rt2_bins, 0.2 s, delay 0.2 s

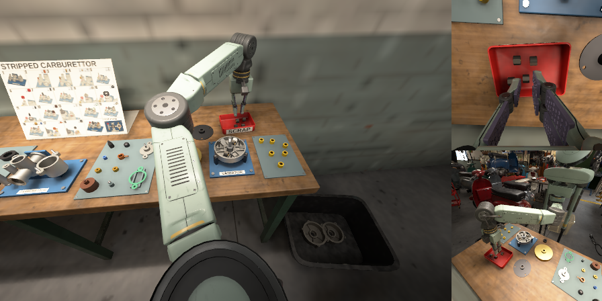R 855 -121 84, 2 0 -100, -5 100 0, 18. Base. Head -5 46. Camera 236 -8 483, 69 -6 -72, -9 -100 0

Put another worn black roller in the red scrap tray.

0 96 139 146 128 117 107 216 128 128 128 128 128
